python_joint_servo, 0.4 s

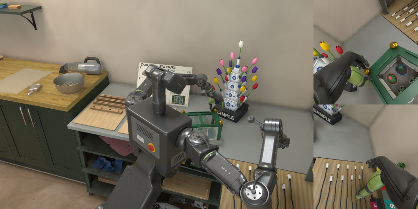R joints 90 105 -62 126 -88 78 -156, 333 -420 254, 0 0 -100, 100 0 0, 96, tips 15 -12 123, 21 106 124, 4 106 125, -13 107 122, -28 104 102. L joints 92 32 -86 92 85 -58 10, 537 34 166, 1 1 -100, -62 78 0, 29, tips 15 -25 125, 24 -69 126, 6 -69 126, -10 -40 64, -21 -39 58. Torso joints 367. Base. Camera -652 -740 1065, 57 63 -53, 74 -67 -1
right.servo_j([1.577, 1.827, -1.090, 2.208, -1.532, 1.368, -2.727])
right.gripper.move(0.096)
right.move_thumb(0.015, -0.012, 0.123)
right.move_index(0.021, 0.106, 0.124)
right.move_middle(0.004, 0.106, 0.125)
right.move_ring(-0.013, 0.107, 0.122)
right.move_little(-0.028, 0.104, 0.102)
left.servo_j([1.605, 0.554, -1.502, 1.605, 1.485, -1.020, 0.176])
left.gripper.move(0.029)
left.move_thumb(0.015, -0.025, 0.125)
left.move_index(0.024, -0.069, 0.126)
left.move_middle(0.006, -0.069, 0.126)
left.move_ring(-0.010, -0.040, 0.064)
left.move_little(-0.021, -0.039, 0.058)
torso.move(0.367)
base.move(0.000, 0.000, 0.000)

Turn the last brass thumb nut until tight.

right.servo_j([1.577, 1.827, -1.089, 2.208, -1.531, 1.369, -2.727])
left.servo_j([1.652, 0.455, -1.558, 1.735, 1.054, -1.339, 1.186])
left.move_thumb(0.015, -0.024, 0.125)
left.move_index(0.024, -0.068, 0.126)
left.move_ring(-0.010, -0.040, 0.065)
left.move_little(-0.021, -0.039, 0.059)
